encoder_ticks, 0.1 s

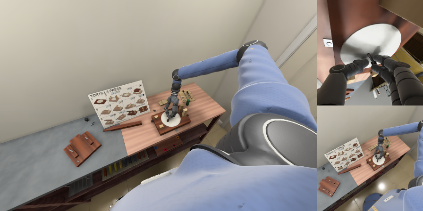R joints 90 62 -122 99 -62 35 -63, 550 -396 944, -42 49 -77, -91 -23 35, 8, tips 0 -15 175, 15 18 178, -15 14 177. Torso joints 888. Base. Head -30 49. Camera 124 -48 1701, 57 -32 -76, -50 -87 0
3069,2755,659,3172,1343,2442,1326,8,0,-15,175,15,18,178,-15,14,177,888,0,0,2048,1709,2602

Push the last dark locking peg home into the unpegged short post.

3068,2754,659,3172,1344,2442,1326,17,0,-22,177,15,17,178,-15,16,178,888,0,0,2048,1709,2602
